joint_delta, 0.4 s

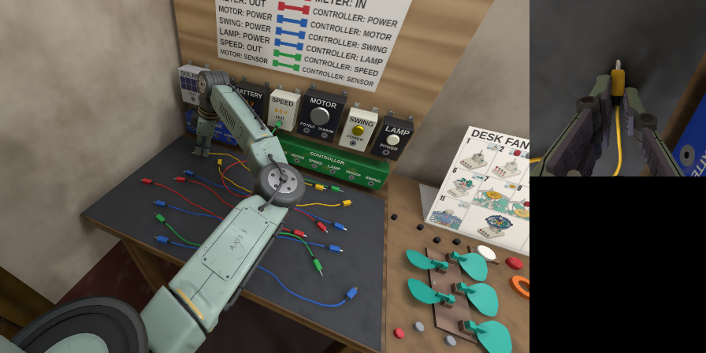R joints 17 94 -77 73 98 -92 -57, 800 259 25, 0 25 -97, 91 41 10, 12. Torso joints 580. Base. Camera 252 -149 523, 70 22 -68, 37 -93 8

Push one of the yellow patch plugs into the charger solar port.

R510538498523502510701488 T499 B500500500
